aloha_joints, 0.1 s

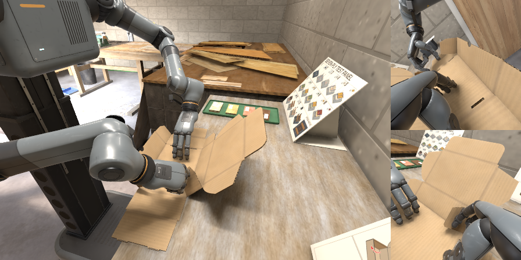R joints -4 24 -21 113 39 -62 14, 471 -120 47, -18 39 -90, 95 32 -6, 29, tips 17 15 124, 26 77 125, 6 44 75, -13 40 67. L joints 35 56 -68 111 78 -40 -40, 434 81 17, 2 -3 -100, -3 100 -3, 96, tips 17 10 122, 29 -106 123, 6 -107 125, -18 -107 121. Torso joints 736. Base. Camera 633 -460 454, -22 82 -53, 96 26 0
[0.610, 0.982, -1.190, 1.932, 1.365, -0.695, -0.698, 1.00, 0.017, 0.010, 0.122, 0.029, -0.106, 0.123, 0.006, -0.107, 0.125, -0.018, -0.107, 0.121, -0.077, 0.426, -0.360, 1.979, 0.673, -1.083, 0.248, 0.30, 0.017, 0.015, 0.124, 0.026, 0.077, 0.125, 0.006, 0.044, 0.075, -0.013, 0.040, 0.067, 0.736, 0.000, 0.000, 0.000]

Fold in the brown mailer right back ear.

[0.610, 0.971, -1.199, 1.909, 1.370, -0.700, -0.711, 0.89, 0.017, 0.008, 0.122, 0.029, -0.106, 0.123, 0.006, -0.103, 0.126, -0.018, -0.107, 0.121, -0.127, 0.513, -0.308, 2.044, 0.792, -1.059, 0.105, 0.30, 0.017, 0.015, 0.124, 0.026, 0.077, 0.125, 0.006, 0.044, 0.074, -0.013, 0.040, 0.066, 0.736, 0.000, 0.000, -0.001]
